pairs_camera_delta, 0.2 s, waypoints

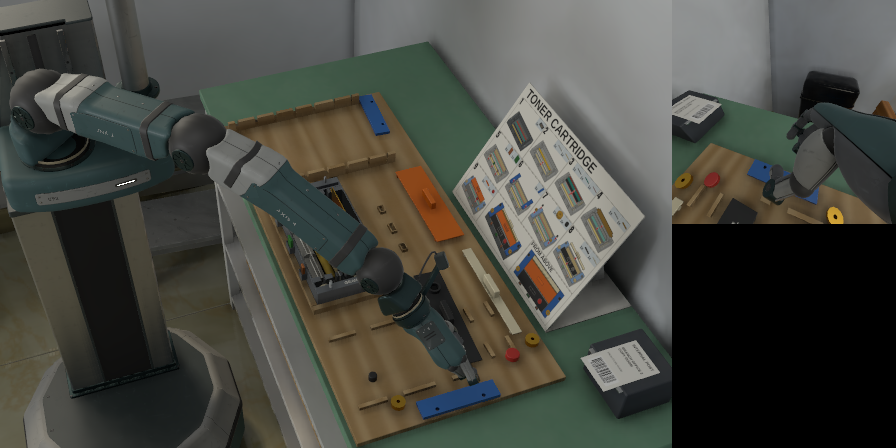R 224 228 1543, 51 36 78, 32 76 -57, 29, tips 16 17 107, 16 77 107, 6 44 74. Base. Camera 1386, 0 -71 -71

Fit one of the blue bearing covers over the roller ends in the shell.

position x=+0 y=+28 z=+28 rotation rx=-0.3 ry=-0.4 rz=-0.1 grip=-1 thumb thumb_x=+0 thumb_y=-1 thumb_z=-1 index index_x=+0 index_y=+0 index_z=+0 middle middle_x=+0 middle_y=+0 middle_z=+0 | base forward=-1 left=+0 turn_left=+0.0
